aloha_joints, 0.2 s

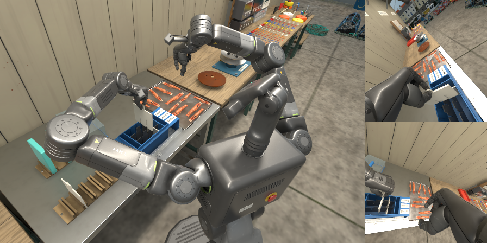R joints 128 7 -78 80 -92 102 -107, 433 52 1309, 0 0 -100, 100 0 0, 19, tips 15 23 124, 15 71 125, 7 44 75, -10 40 66, -21 39 59. L joints -45 126 52 101 130 -46 -25, 481 203 1124, 5 -7 -100, -57 82 -9, 0, tips 15 -37 124, 17 -51 125, 6 -45 63, -10 -43 56, -22 -42 51. Torso joints 314. Base. Camera -274 393 1753, 65 -35 -68, -41 -91 7
[-0.777, 2.197, 0.904, 1.768, 2.267, -0.800, -0.431, 0.00, 0.015, -0.037, 0.124, 0.017, -0.051, 0.125, 0.006, -0.045, 0.063, -0.010, -0.043, 0.056, -0.022, -0.042, 0.051, 2.237, 0.118, -1.367, 1.391, -1.610, 1.773, -1.873, 0.20, 0.015, 0.023, 0.124, 0.015, 0.071, 0.125, 0.007, 0.044, 0.075, -0.010, 0.040, 0.066, -0.021, 0.039, 0.059, 0.314, 0.000, 0.000, 0.000]

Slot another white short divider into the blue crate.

[-0.773, 2.209, 0.896, 1.765, 2.261, -0.802, -0.414, 0.00, 0.017, -0.050, 0.119, 0.019, -0.039, 0.120, 0.006, -0.045, 0.063, -0.010, -0.044, 0.055, -0.021, -0.042, 0.051, 2.237, 0.119, -1.367, 1.392, -1.610, 1.772, -1.874, 0.20, 0.015, 0.023, 0.125, 0.015, 0.071, 0.125, 0.007, 0.044, 0.075, -0.010, 0.040, 0.066, -0.021, 0.039, 0.059, 0.314, 0.000, 0.000, 0.000]
